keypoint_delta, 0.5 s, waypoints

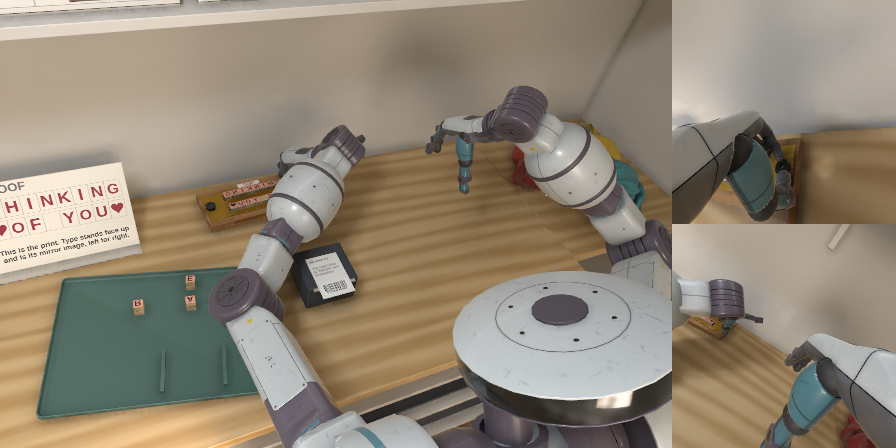R 356 772 949, 0 100 0, -39 0 92, 119, tips 21 -14 152, 30 130 154, 6 130 155. L 11 991 1075, -5 100 4, 85 7 -53, 8, tips 24 -36 133, 27 -75 135, 9 -55 87. Base. Camera 1018, 9 72 69, 99 -12 0

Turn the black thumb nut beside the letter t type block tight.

R500500500i500500500m500500500 L497502500494499504510500498t502481492i504519490m500500492 B500500500
